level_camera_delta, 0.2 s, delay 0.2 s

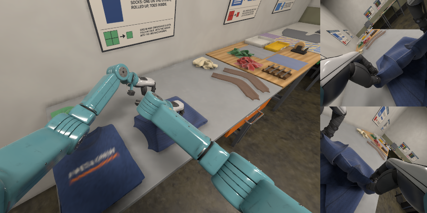R 66 449 399, 13 99 12, 74 -17 65, 3, tips 16 32 125, 21 50 126, 5 52 126. L -48 449 558, 14 98 10, -80 18 -57, 2, tips 15 -33 125, 22 -50 125, 5 -50 126. Base. Head 14 43. Camera 1396, 0 68 73, 100 0 0

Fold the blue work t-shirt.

R510489505504498496497t505542479i497472484m500484491 L510489505503498496498t506457478i496527485m501514491 B500500500
